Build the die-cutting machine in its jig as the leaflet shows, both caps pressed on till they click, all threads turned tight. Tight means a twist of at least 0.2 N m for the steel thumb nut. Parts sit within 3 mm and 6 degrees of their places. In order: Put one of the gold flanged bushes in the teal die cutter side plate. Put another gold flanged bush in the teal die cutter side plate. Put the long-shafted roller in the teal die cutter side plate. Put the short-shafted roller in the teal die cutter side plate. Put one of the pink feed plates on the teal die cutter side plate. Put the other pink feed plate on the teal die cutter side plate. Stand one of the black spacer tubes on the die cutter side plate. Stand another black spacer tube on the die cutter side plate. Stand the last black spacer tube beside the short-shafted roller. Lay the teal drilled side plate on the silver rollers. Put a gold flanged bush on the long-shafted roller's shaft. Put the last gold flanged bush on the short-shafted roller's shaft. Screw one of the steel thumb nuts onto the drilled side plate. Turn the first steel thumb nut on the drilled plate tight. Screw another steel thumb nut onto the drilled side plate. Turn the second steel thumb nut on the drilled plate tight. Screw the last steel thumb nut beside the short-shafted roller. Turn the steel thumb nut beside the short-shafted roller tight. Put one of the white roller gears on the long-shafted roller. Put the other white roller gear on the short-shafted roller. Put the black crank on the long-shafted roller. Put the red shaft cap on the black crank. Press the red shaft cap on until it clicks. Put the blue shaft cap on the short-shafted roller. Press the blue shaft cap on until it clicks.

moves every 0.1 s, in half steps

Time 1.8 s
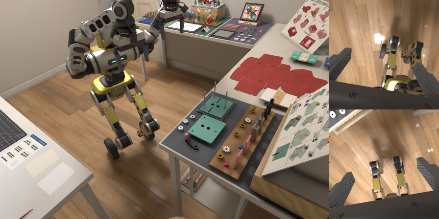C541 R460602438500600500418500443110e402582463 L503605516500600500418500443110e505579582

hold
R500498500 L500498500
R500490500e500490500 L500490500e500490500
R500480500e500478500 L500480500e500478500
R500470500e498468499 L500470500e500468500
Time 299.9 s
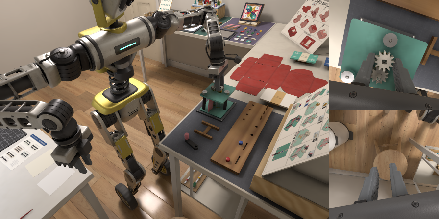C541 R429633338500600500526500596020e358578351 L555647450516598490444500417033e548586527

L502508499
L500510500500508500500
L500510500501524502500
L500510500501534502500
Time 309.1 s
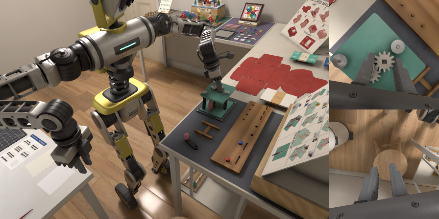C541 R428633338500600500526500596020e358578351 L555648450533594496489500401033e546602524

L500512500501536502500
L500512500501536502500
L500512500501536502500
L500512500501536502500
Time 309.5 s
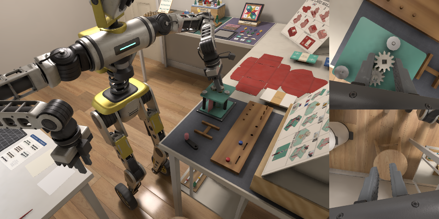C541 R428633338500600500526500596020e358578351 L555648450531594486460500408033e545593529

L500512500502534501500
L500512500502532501500
L501512502501520504500
L502512499501508502500
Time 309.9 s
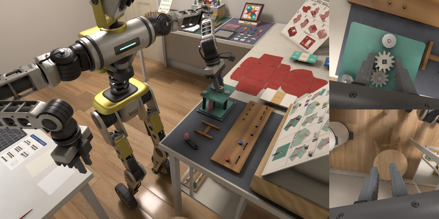C541 R428633338500600500526500596020e358578351 L555648450527595481442500419033e544586532

L502514499
L502512499
hold
hold
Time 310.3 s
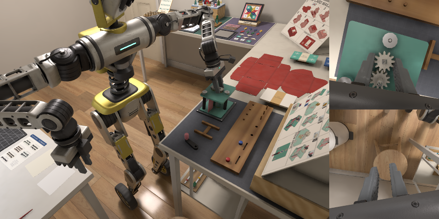C541 R429633337500600500526500596020e358578351 L555650450526595481441500419033e544587531

L500500500
hold
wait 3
L502500499500500500510
hold
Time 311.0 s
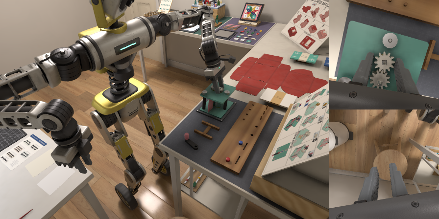C541 R429633337500600500526500596020e358578351 L555650450526595481441500419043e544587531

hold
hold
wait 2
L500488500
L500466500
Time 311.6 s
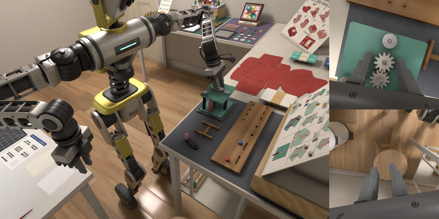C541 R429633337500600500526500596020e358578351 L555649450526595481441500419043e544587531

L491456484501502502500
L476466457504506505500
L463486433506508509500
L455508417509510510500
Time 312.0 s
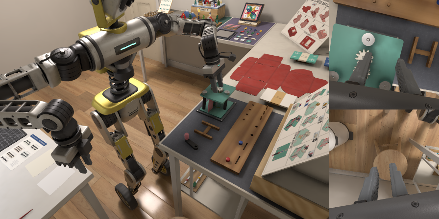C541 R429633338500600500526500596020e358578351 L549643439521596483438500422043e548601522

L447522411509512510500e521592372
L444524408509512510500e524544375
L446524409509512510500e524512382
L446524409509512510500e521496386
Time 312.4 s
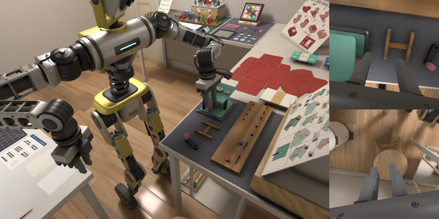C541 R429633337500600500526500596020e358578351 L538648420512599489431500428043e553613495

L446524409509512510500e511492389
L449524410509512510500e502490392
L449526410509510510500e487498394
L449528410509510510500
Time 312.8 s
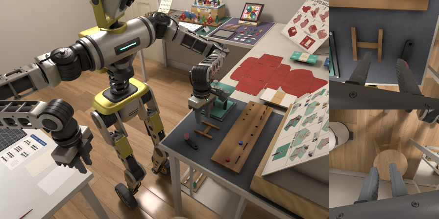C541 R429633337500600500526500596020e358578351 L526653400505600496425501434043e553612470

L453540420508510508500
L461560434506510507500
L473566455504506505500
L488560480
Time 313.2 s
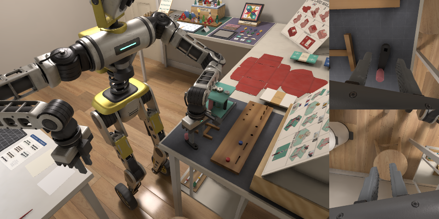C541 R429633337500600500526500596020e358578351 L519665387500600501421501438043e545616455

L496540495
L500518500
hold
hold
hold
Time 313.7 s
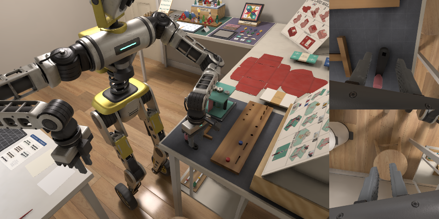C541 R429633337500600500526500596020e358578351 L519669387500600500421500438043e544617455

L500518500500500500495
L500538500
L500542500
L500536500
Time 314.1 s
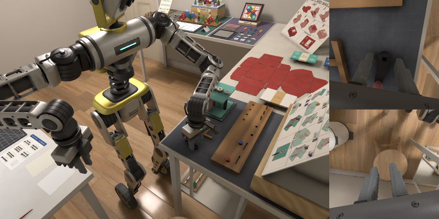C541 R429633337500600500526500596020e358578351 L519675387500600500421500438038e543619455

L500520500
L498506501
hold
hold
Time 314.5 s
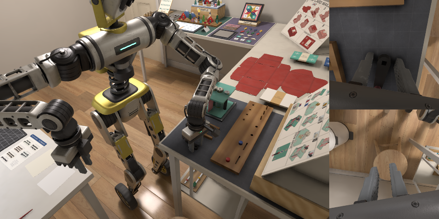C541 R429633337500600500526500596020e358578351 L519678387500600500421500438038e542620455

L500500500500500500462
hold
hold
hold
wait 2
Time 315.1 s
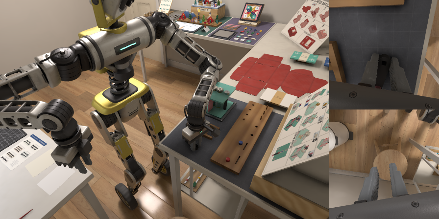C541 R429633337500600500526500596020e358578351 L519678387500600500421500438021e542620455

L500478500
L500452500e508488498
L502424501e514478496
L505410509e518472499
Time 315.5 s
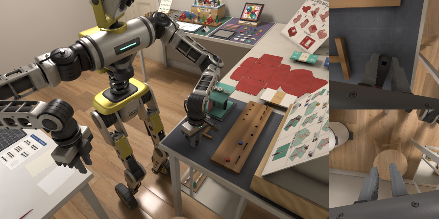C541 R429633337500600500526500596020e358578351 L519671387500600500421500438021e544618455

L515414531500496500500e528468519
L525430555500494500500e543456542
L533452574501492502500e545460566
L538470585502492501500e537476581
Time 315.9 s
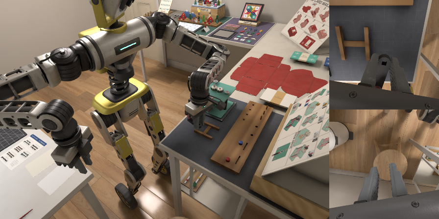C541 R429633337500600500526500596020e358578351 L523654396501600499423500436021e552610464

L539476591502492501500
L540478593502492499500
L539476591500490500500
L539478591500490500500
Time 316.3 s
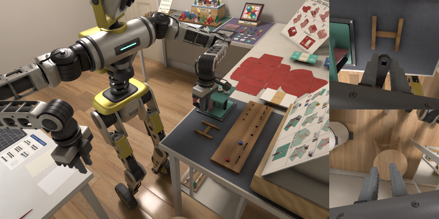C541 R429633337500600500526500596020e358578351 L532648418500600499428500430021e557605485

L541478590502492501500
L541476588502492501500
L539476589500492500500
L539476591500492500500
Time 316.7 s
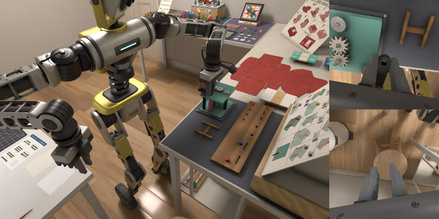C541 R429633337500600500526500596020e358578351 L541643437500600499433499426021e556596508

L539478589502492499500
L537482581502492499500
L525500555500494500500
L512516528
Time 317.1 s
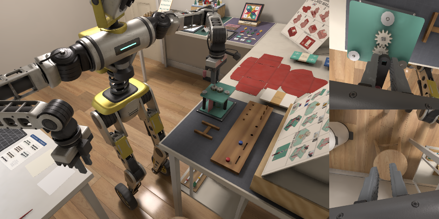C541 R429633338500600500526500596020e358578351 L548639454500600499437500422021e549586526

L504516507
hold
L500500500
hold
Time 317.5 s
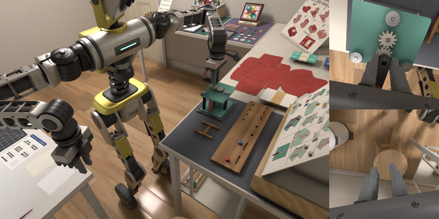C541 R429633337500600500526500596020e358578351 L549642455500600500437500422021e548585527

L500500500
L499504498
L500510500
L500512500
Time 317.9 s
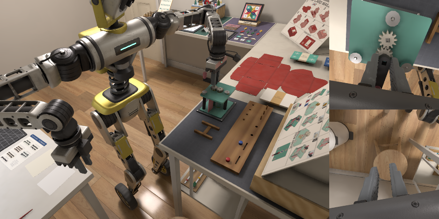C541 R429633337500600500526500596020e358578351 L549643455500600500437500422021e548585527

L498512501
L498512501
L500512500
L500510500
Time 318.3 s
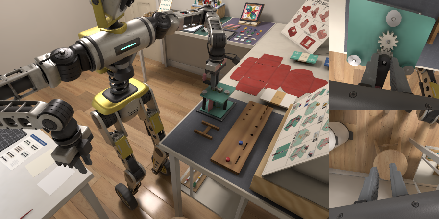C541 R429633337500600500526500596020e358578351 L549645455500600500437500422021e548586527

L500510500
L500510500
hold
L500502500
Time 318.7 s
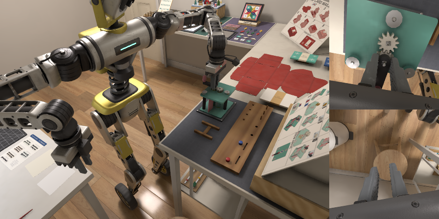C541 R429633337500600500526500596020e358578351 L549647455500600500437500422021e548586527

hold
hold
L500500500502500499511
hold
hold
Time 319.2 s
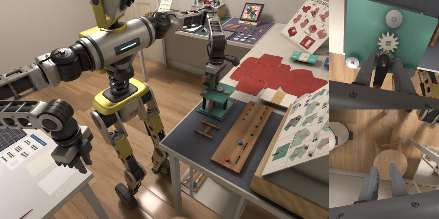C541 R429633337500600500526500596020e358578351 L549647455500600500437500422032e548587526

hold
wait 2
L500486500
L500462500
L500448485
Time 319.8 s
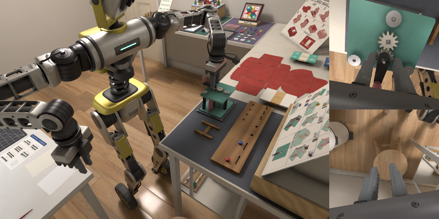C541 R429633337500600500526500596020e358578351 L549643455500600500437500422032e548586527

L499450459
L499472430
L499504407
L499528397
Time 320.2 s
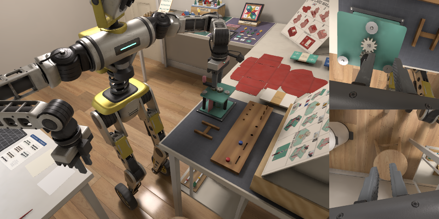C541 R429633337500600500526500596020e358578351 L549638441500600500437500422032e555593512

L500534394
L501532396
L500530394498498499500
L498532395
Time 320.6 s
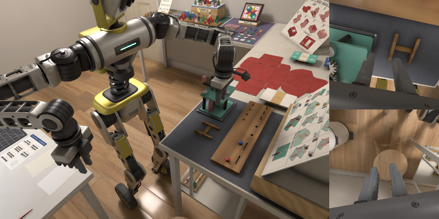C541 R429633337500600500526500596020e358578351 L548645418500600501437501422032e558603488

L498532395
L500532394
L502532394
L501532396
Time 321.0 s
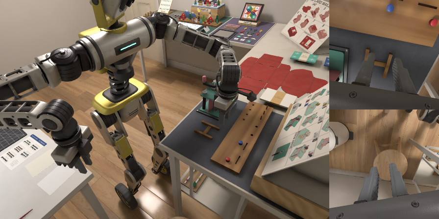C541 R429633337500600500526500596020e358578351 L548651395500600501438501422032e555606466

L501532396
L501534396
L501536398
L503538418
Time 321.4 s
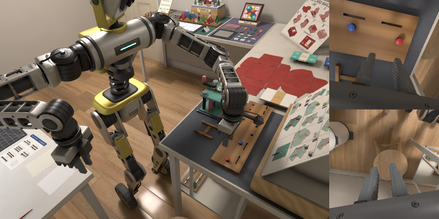C541 R429633337500600500526500596020e358578351 L547658376500600501438501422032e545605445

L504542453
L503534481
L503518495
hold
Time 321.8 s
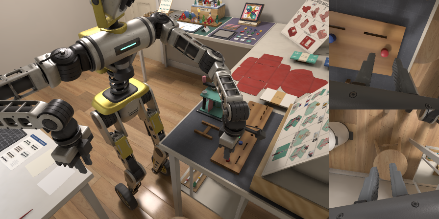C541 R429633338500600500526500596020e358578351 L548665367500600500438500422032e540606438

hold
hold
L500518500
L499536498
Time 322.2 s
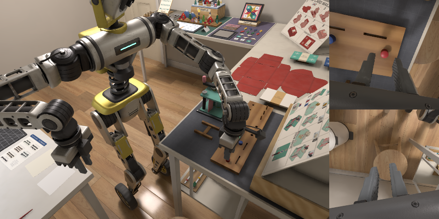C541 R429633338500600500526500596020e358578351 L548666367500600500438500422032e540606438

L499542498
L500536500
L500522500
hold
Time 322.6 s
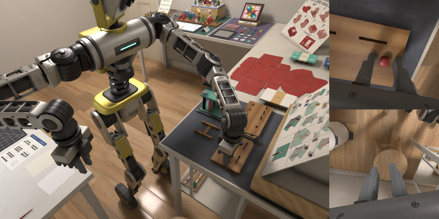C541 R429633337500600500526500596020e358578351 L548674367500600500438500422032e537609437

hold
hold
L500500500501500502468
hold
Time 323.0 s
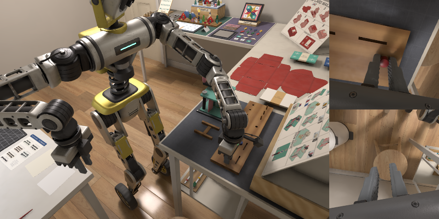C541 R429633337500600500526500596020e358578351 L548674367500600500438500422015e537609437

L500500500500500500500
hold
hold
hold
L500472500
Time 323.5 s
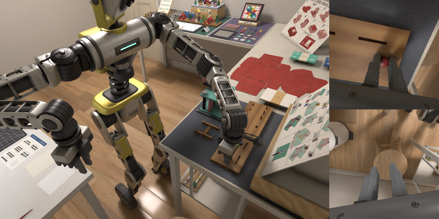C541 R429633337500600500526500596020e358578351 L547674367500600500438500422015e537609437

L500446508
L500438539e540496547
L502446576
L504452596
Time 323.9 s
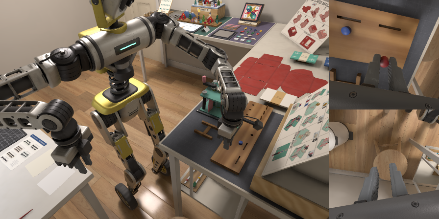C541 R429633337500600500526500596020e358578351 L548661377500600499438500422015e545608447

L501456603
L500460606
L500462608
L500462608
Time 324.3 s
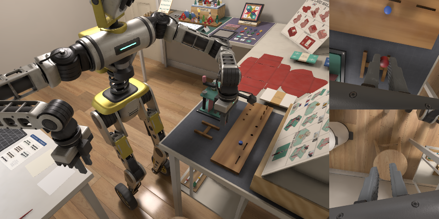C541 R429633337500600500526500596020e358578351 L548652400500600499438500422015e555607468

L500462608
L502460605
L502462605
L500462608
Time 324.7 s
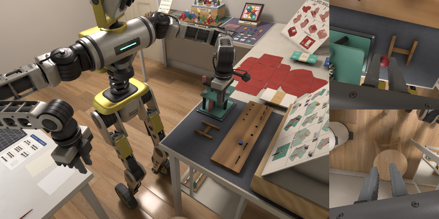C541 R429633337500600500526500596020e358578351 L549643422500600500438500422015e558602490

L500460608
L502460605
L502464605
L501474601
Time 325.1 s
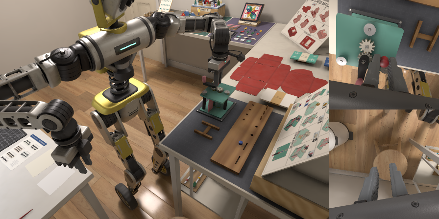C541 R429633337500600500526500596020e358578351 L549635445500600500438500422015e555592514

L500490589
L500516554
L501536518
L502530501
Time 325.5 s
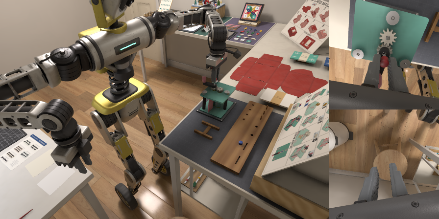C541 R429633338500600500526500596020e358578351 L549638455500600500438500422015e548585527

hold
hold
hold
L499506498504500507500
L499510498510500514500
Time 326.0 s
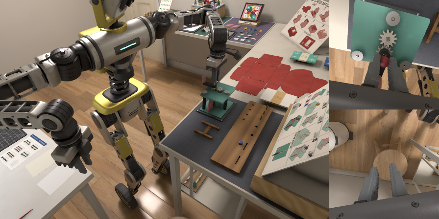C541 R429633337500600500526500596020e358578351 L549640455499600500438500422015e549586526

L501512498512500515500
L501510498509500512500
L502508499506500507500
L500506500
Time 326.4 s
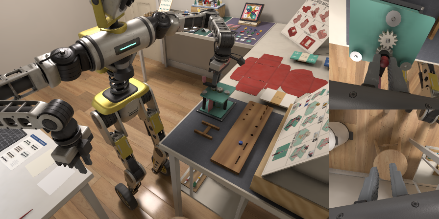C541 R429633337500600500526500596020e358578351 L549642454489599508438500422015e551589522

L498504501
L497502503
L497500503494500493500
L498502501488500487500
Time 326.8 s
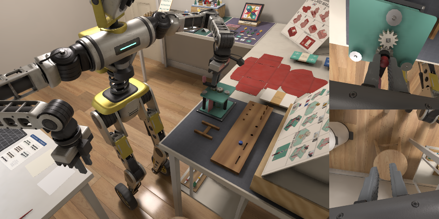C541 R429633337500600500526500596020e358578351 L549643455491599507438500422015e550589523

L502502499488500485500
L502504499491500488500
L500504500496500493500
L500504500
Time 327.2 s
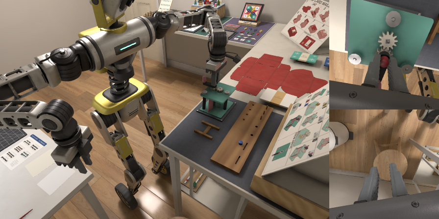C541 R429633338500600500526500596020e358578351 L549643455500600500438500422015e548586527

hold
hold
hold
L500500500500500500510
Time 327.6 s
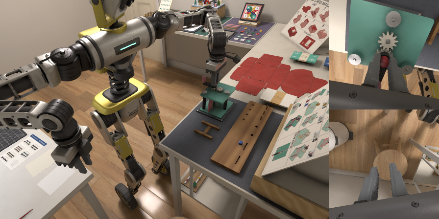C541 R429633337500600500526500596020e358578351 L549644455500600500438500422016e548586526

hold
hold
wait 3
L500492500
L500478500
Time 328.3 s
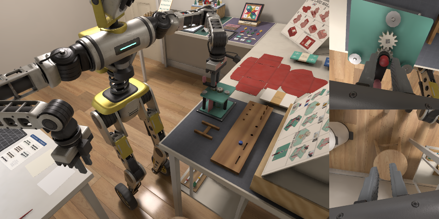C541 R429633337500600500526500596020e358578351 L549643455500600500438500422025e548586526

L500476500
L500488500
hold
hold
hold
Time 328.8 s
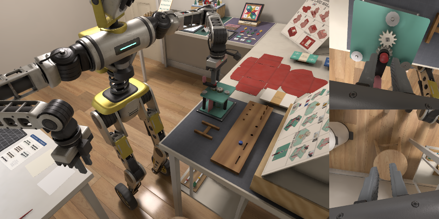C541 R429633337500600500526500596020e358578351 L549640455500600500438500422025e548586526

L500500500498498501475
hold
L500500500500500500500
hold
